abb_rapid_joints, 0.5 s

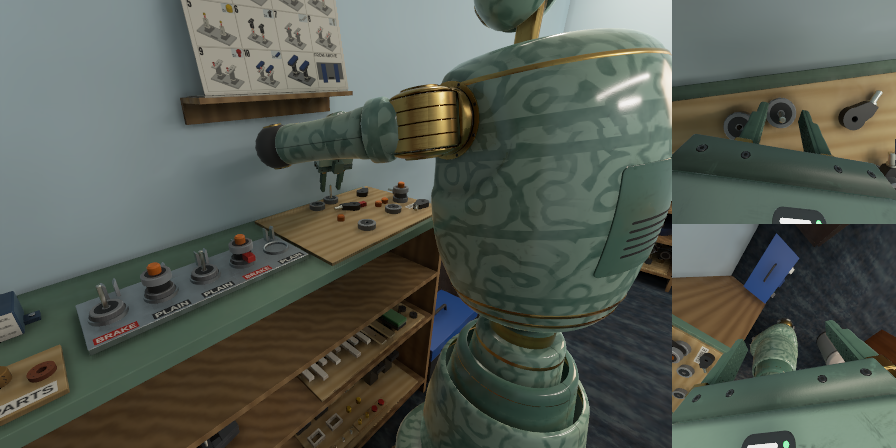R joints 138 79 -113 121 -119 119 -157, 410 -377 177, 0 0 -100, -38 -93 0, 110. L joints 90 34 -81 96 93 -98 86, 603 152 62, 33 -3 -94, -10 -100 -1, 44. Torso joints 231. Base. Camera -303 610 371, 81 -43 -40, -47 -88 -2
T_ROB_R: MoveAbsJ [137.6,79.2,-112.9,120.8,-119.0,119.1,-157.3], vmax, fine, tool0;
T_ROB_R: g_MoveTo 110.0;
T_ROB_L: MoveAbsJ [89.8,34.4,-81.1,96.2,93.0,-98.1,85.9], vmax, fine, tool0;
T_ROB_L: g_MoveTo 43.6;
Set_torso [231.1];
Set_base [0.0,0.0,0.0];

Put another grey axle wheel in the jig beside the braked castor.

T_ROB_L: MoveAbsJ [88.1,34.5,-81.4,96.0,90.8,-96.5,85.3], vmax, fine, tool0;
